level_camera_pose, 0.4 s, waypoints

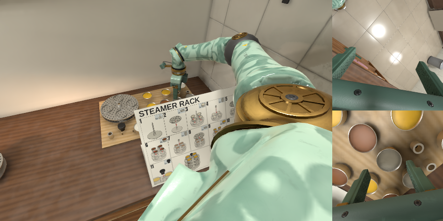R 59 516 635, 1 100 -1, 29 0 96, 66. L -373 283 -64, -13 86 -50, -56 -48 -68, 110. Base. Head -53 46. Camera 611, 0 72 70, 100 0 0
R515629409501600499529500596066 L407571234487586450444452432110 B500500500 E500500

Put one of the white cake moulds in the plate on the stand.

R515644409
